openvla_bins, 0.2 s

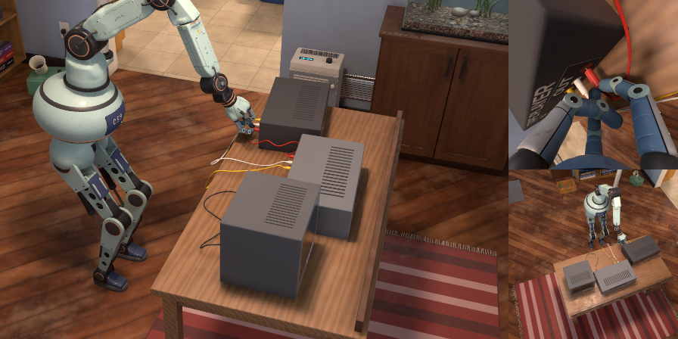R -3 -161 2369, 54 54 64, -84 39 38, 18, tips 0 28 102, 12 11 145, -5 5 143. Base. Camera 1307, 3 -81 -58

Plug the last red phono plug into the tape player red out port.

129 129 126 128 128 128 8 128 128 128 128 128 128 128 128 128 128 128 128
